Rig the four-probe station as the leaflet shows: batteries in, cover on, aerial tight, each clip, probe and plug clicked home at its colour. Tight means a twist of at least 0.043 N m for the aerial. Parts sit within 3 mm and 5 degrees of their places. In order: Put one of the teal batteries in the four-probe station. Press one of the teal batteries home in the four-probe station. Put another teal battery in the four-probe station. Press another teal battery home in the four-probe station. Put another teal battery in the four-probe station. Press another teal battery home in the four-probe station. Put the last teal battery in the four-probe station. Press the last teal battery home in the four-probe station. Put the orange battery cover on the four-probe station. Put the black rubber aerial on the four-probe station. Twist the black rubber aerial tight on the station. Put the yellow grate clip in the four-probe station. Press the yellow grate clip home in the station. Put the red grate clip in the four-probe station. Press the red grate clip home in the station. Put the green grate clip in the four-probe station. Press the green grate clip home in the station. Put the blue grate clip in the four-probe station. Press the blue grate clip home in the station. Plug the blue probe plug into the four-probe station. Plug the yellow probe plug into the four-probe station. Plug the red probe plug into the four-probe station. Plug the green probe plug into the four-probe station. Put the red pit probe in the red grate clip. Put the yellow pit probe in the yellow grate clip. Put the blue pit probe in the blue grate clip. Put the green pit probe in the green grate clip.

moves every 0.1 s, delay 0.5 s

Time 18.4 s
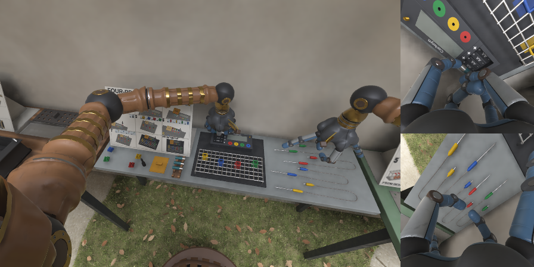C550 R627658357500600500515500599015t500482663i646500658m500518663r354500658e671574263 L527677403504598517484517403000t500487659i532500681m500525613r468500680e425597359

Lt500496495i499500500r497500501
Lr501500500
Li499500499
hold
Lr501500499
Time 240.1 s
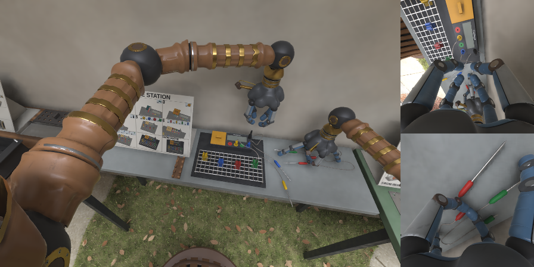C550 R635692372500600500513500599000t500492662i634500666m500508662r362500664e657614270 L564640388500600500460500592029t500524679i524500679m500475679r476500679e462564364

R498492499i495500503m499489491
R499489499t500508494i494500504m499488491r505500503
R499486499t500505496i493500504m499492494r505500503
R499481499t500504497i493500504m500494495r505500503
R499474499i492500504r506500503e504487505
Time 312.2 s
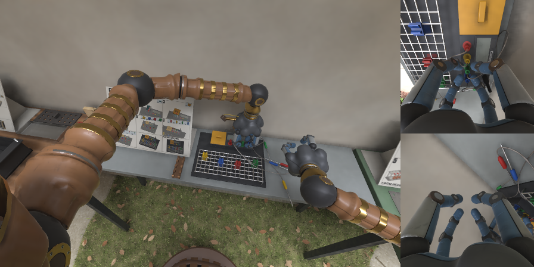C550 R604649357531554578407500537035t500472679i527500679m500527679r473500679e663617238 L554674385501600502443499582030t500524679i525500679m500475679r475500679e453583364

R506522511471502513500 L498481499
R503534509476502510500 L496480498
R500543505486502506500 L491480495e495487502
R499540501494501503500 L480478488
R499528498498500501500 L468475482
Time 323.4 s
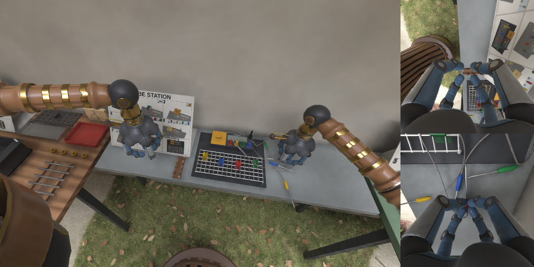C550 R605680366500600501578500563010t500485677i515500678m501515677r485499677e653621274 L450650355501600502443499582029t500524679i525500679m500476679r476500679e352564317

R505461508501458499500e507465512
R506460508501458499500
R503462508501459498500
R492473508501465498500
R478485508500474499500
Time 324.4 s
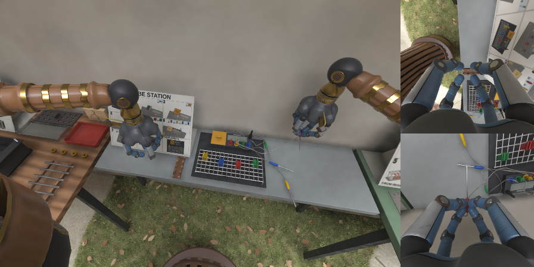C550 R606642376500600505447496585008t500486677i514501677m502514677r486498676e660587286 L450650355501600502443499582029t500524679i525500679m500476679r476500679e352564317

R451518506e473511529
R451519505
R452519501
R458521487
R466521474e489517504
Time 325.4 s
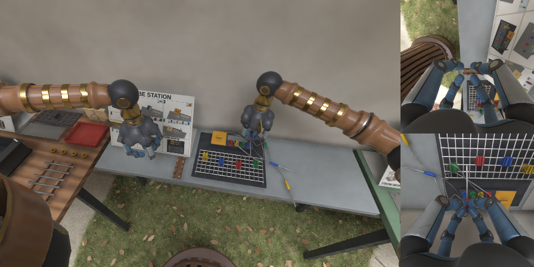C550 R556662378501600504441497580008t500486677i514502677m502514677r486498676e638599311 L450650355501600501443500582029t500524679i525500679m500476679r476500679e353564316

R500515498
R501509499
R501502499
hold
hold
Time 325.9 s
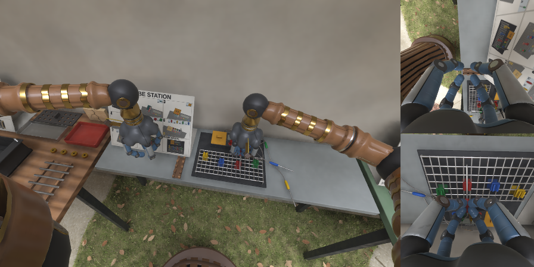C550 R548672367501600505441497580008t500486677i514501677m502514677r486498676e636606309 L450650355501600502443500582029t500524679i525500679m500476679r476500679e353564317

hold
hold
R501500499
hold
hold
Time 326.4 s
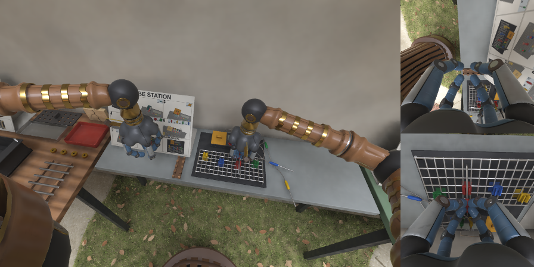C550 R548675367501600505440497580008t500486677i514501677m502514677r486498676e636608308 L450650355501600502443500582029t500524679i525500679m500476679r476500679e353564317

R501499499
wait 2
R501502498500501500500t500508496i487499492m498487493r513502493
R502504498500502500500t500510494i484499490m498484491r515502491
R502506498
R501506498m498484490r515503491
R500506498
R501505499
R501504499
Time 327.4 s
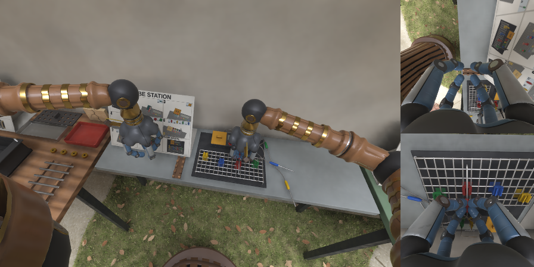C550 R548676367501600504442497581007t500487677i514502677m502514677r486497676e636609308 L450650355501600502443500582029t500524679i525500679m500476679r476500679e353564317

R500503499
R500503499e500499501
R500503499
hold
hold
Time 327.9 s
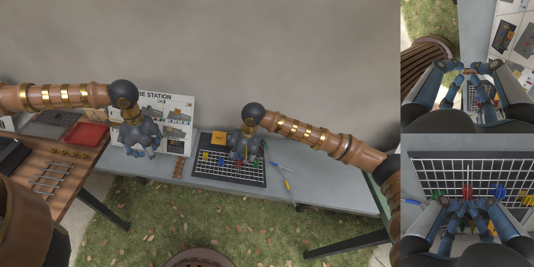C550 R549679367501600504442497581006t500487676i514503676m502514677r487497676e636610307 L450650355501600502443499582029t500524679i525500679m500476679r476500679e353564317

R501501499t500506496i487497492m498487491r512503492
R501500499t500497499i498497497m498497496r501503497
R501499498t500488503i510497502m498509501r490503502
R501497498t500485504i514497503m498514503r485503503
R501490498t500485504i515497504m498515504r485502504
R500482498t500488503m499508502r492500502
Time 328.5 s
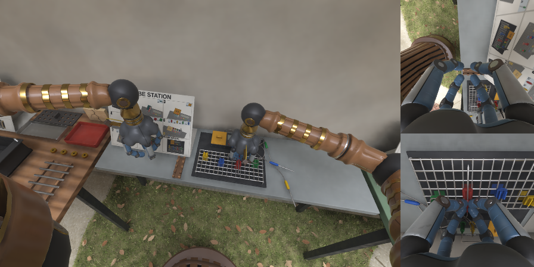C550 R549680367501600504442497581006t500488676i513503676m502514677r487497676e636609308 L450650355501600502443500582029t500524679i525500679m500476679r476500679e353564317

R501477499t500497501i504500501
R502477498t500501500i500501500
R504478495i499500500e505488501
R509480491500499500500t500502500
R518482481500497500500t500501500
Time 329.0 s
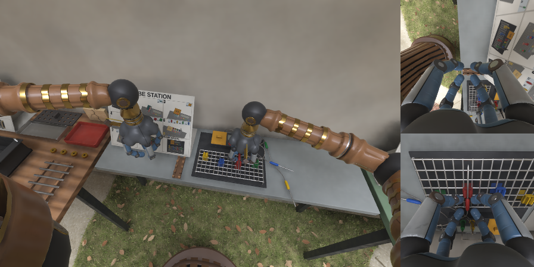C550 R549676366501600505442497581038t500470679i528500679m500528679r472500679e637608308 L450650355501600502443500582029t500524679i525500679m500476679r476500679e353564317

R529486471499494500500
R543490468498492500500e535492463
R555494470498492500500e538490454
R562500475498492500500e536492448
R562507480497492500500e532494447
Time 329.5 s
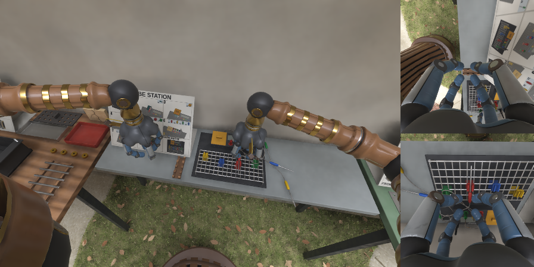C550 R553665362501600505440497580036t500472679i528500679m500528679r472500679e642603305 L450651355501600501443500582029t500524679i525500679m500476679r476500679e353564316

R555520481497492500500e524499451
R546531480498492500500
R533530483498493499500
R522521488499496499500
R511510493
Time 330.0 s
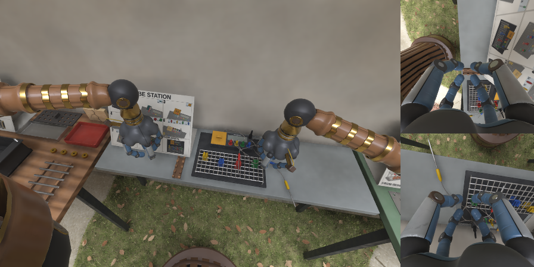C550 R581663348500600502429498570036t500472679i528500679m500528679r472500679e661599279 L450650355501600502443499582029t500524679i525500679m500476679r476500679e352564317

hold
hold
hold
R500499499500499500500
hold
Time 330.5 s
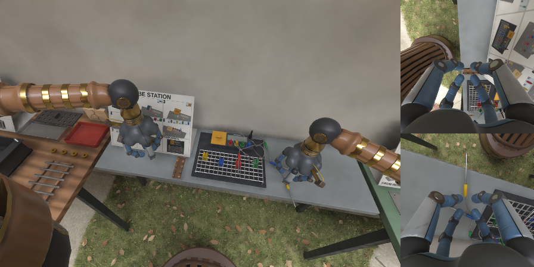C550 R597676341499600500422500562036t500472679i528500679m500528679r472500679e666601263 L450650355501600502443499582029t500524679i525500679m500476679r476500679e352564317

R501505496500501500500
R501514490500503500500
R502520487500503500500
R502522488501502500500
R501519492
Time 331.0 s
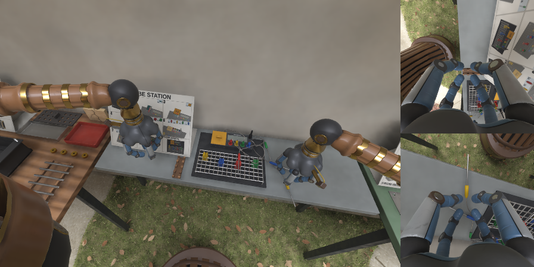C550 R598676341500600500421500562036t500472679i528500679m500528679r472500679e666601262 L450650355501600502443499582029t500524679i525500679m500476679r476500679e352564317

R500515497500501500500
R500509499
R500503499
hold
hold
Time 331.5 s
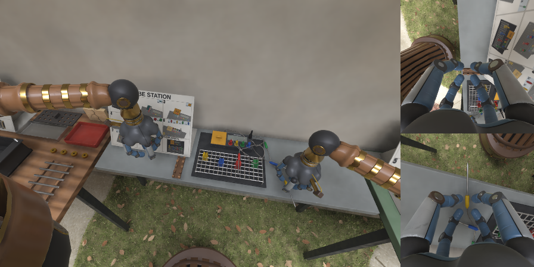C550 R598686336499600500424499565036t500472679i528500679m500528679r472500679e666607256 L450650355501600502443499582029t500524679i525500679m500476679r476500679e352564317

Rt500505500i494500500m500495500r505500500
R500500499
Rt500506500i494500500m500494500r505500500
Rt500506500i494500500m500494500r506500500
Rt500505500i494500500m500494500r505500500
Rt500506500i494500500m500494500r506500500
Rt500501499i499500499m500494499r506500499
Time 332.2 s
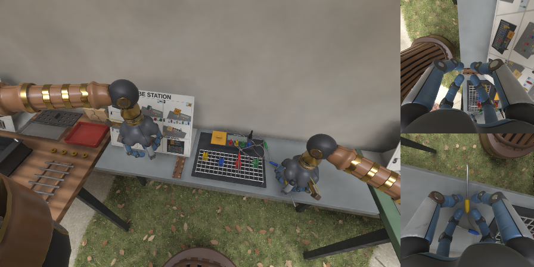C550 R599688336500600500424500565032t500475679i526500679m500526679r474500679e665608256 L450650355501600502443499582029t500524679i525500679m500476679r476500679e353564317

Rt500502498i496500498m500497498r503500498
Rt500505497i492500495m500493496r506500496
Rt500506497i490500495r506501496
Ri492499496m499493496
Ri495497498
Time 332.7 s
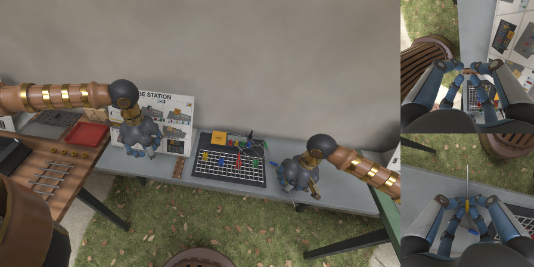C550 R598688336499600500424500565017t500482680i519500680m500519680r481500680e665608256 L450650355501600502443499582029t500524679i525500679m500476679r476500679e353564317

R501498500m498495497r504502498
R501490503e501492508
R502480508
R502474512t500503499i494497497m497496498r505502498
R502472515t500504498i493496496m497494497r506502497
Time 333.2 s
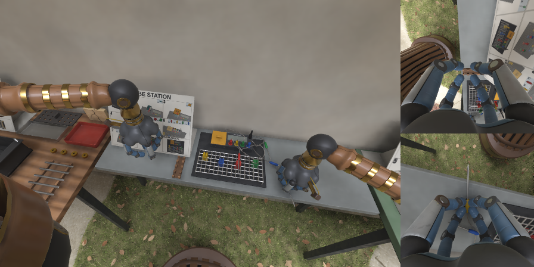C550 R598688336499600500424500565012t500484678i515502677m501516678r484499677e665608256 L450650355501600502443499582029t500524679i525500679m500476679r476500679e353564317

R504470523500503500500t500505498i492496496m497493497r507503497
R505469531500507500500t500505497i491496495m497492496r508503496
R506468536500508500500
R507467538500508499500i491499494m499492495r508501495e494481533
R506467539501508500500e492479534
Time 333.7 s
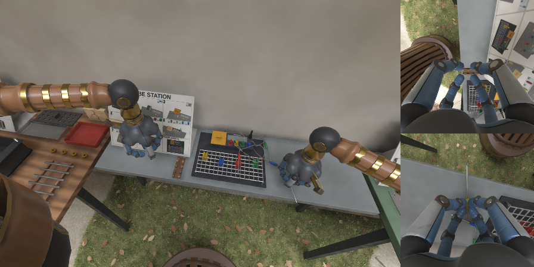C550 R599679340500600500424500565009t500485677i515501678m501514677r485499677e666602261 L450650355501600502443499582029t500524679i525500679m500476679r476500679e352564317

R504467538501508500500
R495471535501507500500
R482477530501506500500
R466488521e481493536
R454496513
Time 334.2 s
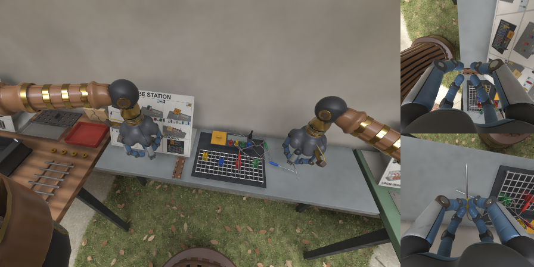C550 R603662359500600499433500575008t500486677i515501677m502514677r485499677e664593276 L450650355501600502443499582029t500524679i525500679m500476679r476500679e352564317

R449499509502500499500
R449499508e475502533
R449499508502499500500e473501533
R450499509e472500532
R450500509e469501532
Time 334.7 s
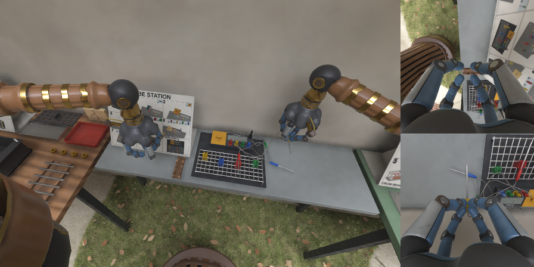C550 R593651375500600500441500581007t500487676i514502677m502514677r486498676e655588294 L450650355501600502443499582029t500524679i525500679m500476679r476500679e352564317

R450500509e467502531
R449499509502500500500e466500530
R449499509e465500528
R450500508e462501527
R451502508501499501500e461502525
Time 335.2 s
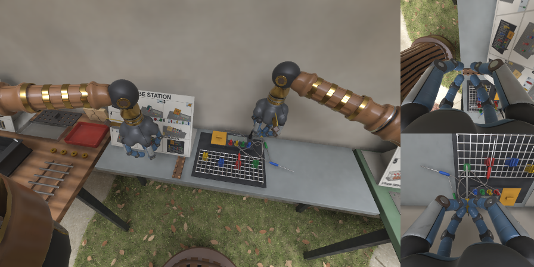C550 R565651381501600502441499581007t500487676i514502677m502514677r486498676e641588312 L450650355501600502443499582029t500524679i525500679m500476679r476500679e353564317

R453510508502499501500e464506520
R457520505e464510517
R462527494
R467530483
R475527478
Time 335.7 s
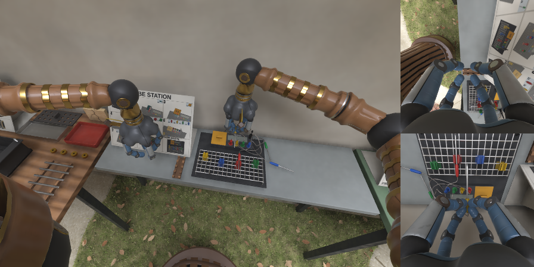C550 R537651386501600503441498580007t500487676i514502677m502514677r486498676e621588327 L450650355501600502443499582029t500524679i525500679m500476679r476500679e353564317

R481523478501499500500
R488519484
R494517490e496508499
R498515495
R501514498
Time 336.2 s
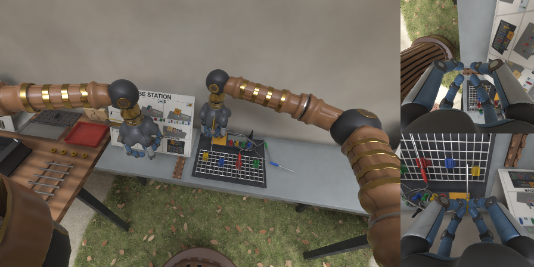C550 R515664384501600504440497580007t500487676i515502677m502514677r486498676e607596332 L450650354501600502443500582029t500524679i525500679m500476679r476500679e353564316

R501509499
hold
hold
hold
R502502499501501501500t500508496i485498492m498487493r512502493
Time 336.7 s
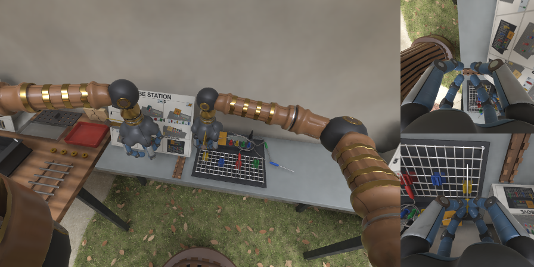C550 R510674378501600505440497580007t500487676i515502677m502514677r486498676e604601332 L450650355501600502443500582029t500524679i525500679m500476679r476500679e353564317

R502504499501502501500t500510495i483498490m498484491r515502491
R502505499500502500500i482498490
R501505499m498484490
R501505499i483498489
R501504499
R500504499
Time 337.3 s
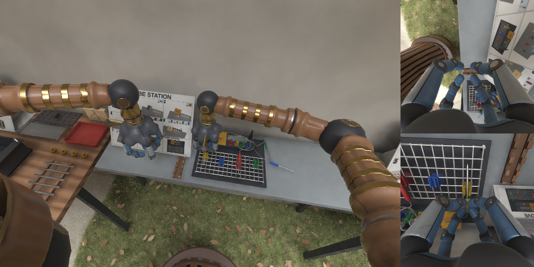C550 R510676378500600505440496580007t500487677i514502677m502513677r486498676e605603331 L450650355501600502443500582029t500524679i525500679m500476679r476500679e353564317

R500504499
R500505499
R500506499
hold
hold
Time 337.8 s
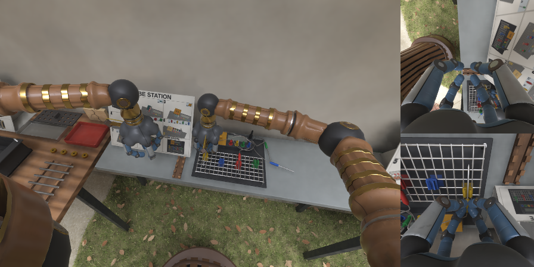C550 R510679379501600505441497581006t500488676i513503677m502513677r486498676e604604331 L450650355501600502443499582029t500524679i525500679m500476679r476500679e353564317

R501502499t500507495i486497491m498487491r513502492
R501499499t500498499i497497497m498498497r502502497
R501499499t500488502i510497501m498510501r490502501
R501497498t500485503i514497502m498514503r486503503
R501490498t500485504i515498503m498514504r485503504
R501482498t500493501i509500502m500508502r492501502e500489504
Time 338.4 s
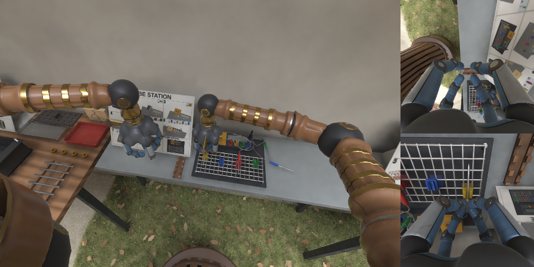C550 R510679379501600505441496581006t500488676i513503677m502513677r486498676e604604331 L450650355501600502443499582029t500524679i525500679m500476679r476500679e353564317

R501478499t500499500i503500500
R501478499
R503478498i499500500
R508478498500498500500
R520481496501492499500e516487497
